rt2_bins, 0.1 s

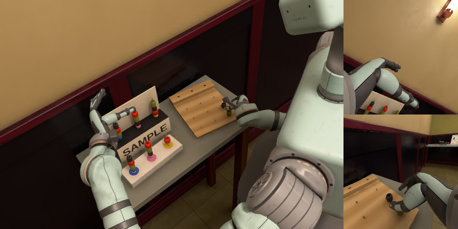R 334 -304 54, 72 -18 -67, -25 -97 0, 22, tips 13 15 104, 13 63 105, 6 36 62. L 487 116 401, -7 -100 -4, -98 8 -19, 81, tips 13 10 103, 18 -89 104, 3 -89 105. Camera 17 538 962, 40 -56 -72, -87 -47 -12

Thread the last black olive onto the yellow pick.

0 130 127 126 128 128 128 182 128 128 128 128 128 128 128 128 128 128 128 128 128 128 128 0 128 128 128 128 128 128 128 128 128
